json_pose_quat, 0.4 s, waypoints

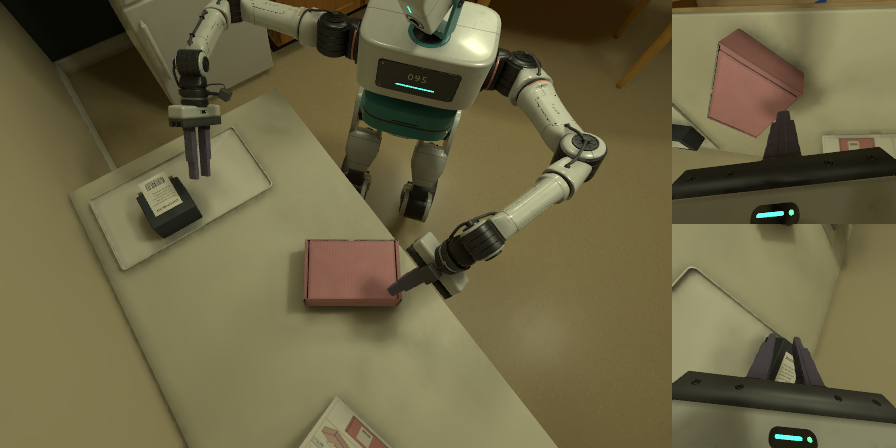R 488 -472 922, 72 17 -67, 69 -25 68, 30. L 642 72 910, 28 -44 -86, 56 80 -23, 0. Base. Camera 885 -13 1808, -37 -9 -92, -27 96 1
{"right": {"position": [0.488, -0.472, 0.922], "rotation": [0.184, 0.702, 0.586, 0.361], "gripper": 0.030}, "left": {"position": [0.642, 0.072, 0.910], "rotation": [0.200, 0.264, 0.926, -0.180], "gripper": 0.000}, "base": [0.000, 0.000, 0.000]}

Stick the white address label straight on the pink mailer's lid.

{"right": {"position": [0.475, -0.566, 0.916], "rotation": [0.307, 0.552, 0.669, 0.392]}, "left": {"position": [0.642, 0.072, 0.911], "rotation": [0.200, 0.263, 0.927, -0.180]}}
